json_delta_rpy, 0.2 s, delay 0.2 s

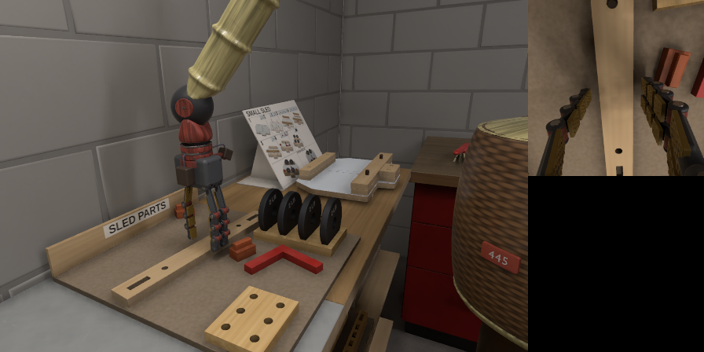R 608 -358 53, -1 0 -100, -56 83 0, 70. Base. Camera 707 321 390, -32 -90 -29, -94 34 -3

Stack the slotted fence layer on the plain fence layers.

{"arm": {"position": {"x": 0.0, "y": 0.5, "z": -1.4}}}
